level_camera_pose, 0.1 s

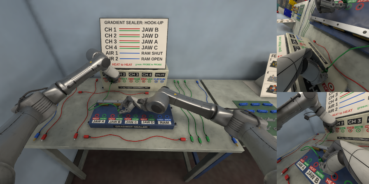R -99 502 403, -72 64 -25, -33 0 95, 0, tips 18 47 131, 16 69 137, 7 49 67, -11 47 60. L -188 480 655, -28 84 47, -94 -35 6, 3, tips 17 -38 133, 17 -65 135, 7 -49 68, -11 -46 60. Base. Head 0 41. Camera 584, 0 66 75, 100 0 0
R475626351428564475467500595000t500500500i500500500m500500500r500500500 L453620414472584547406465506003t500500500i500500500m500500500r500500500 B500500500 E500500

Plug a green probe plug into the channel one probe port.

Rt506520490i504476492 L453620414472584546406466506013t498510500i499491500m500502503r500502504
